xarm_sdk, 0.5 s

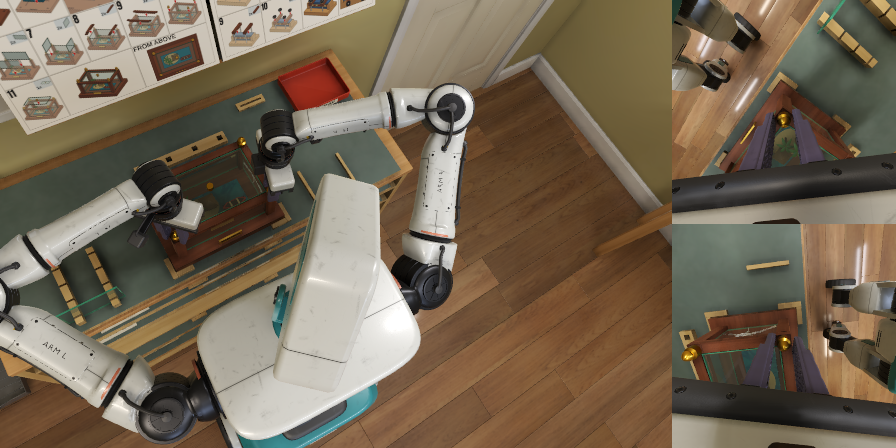R 394 -107 169, 0 0 -100, -98 19 0, 26. L 377 122 169, 0 0 -100, 65 76 0, 26. Base. Camera -20 146 1237, 24 -30 -92, -45 -87 17
right.set_servo_cartesian([393.9, -106.7, 169.1, -179.8, 0.1, -100.8])
right.set_gripper_position(176)
left.set_servo_cartesian([377.5, 122.3, 169.4, -180.0, 0.0, 139.3])
left.set_gripper_position(176)
base.move(0.0, 0.0, 0.0)

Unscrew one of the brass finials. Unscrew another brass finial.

right.set_servo_cartesian([394.0, -107.4, 169.9, -179.8, 0.1, -100.6])
right.set_gripper_position(23)
left.set_servo_cartesian([377.6, 122.1, 169.3, -180.0, 0.0, 139.1])
left.set_gripper_position(3)
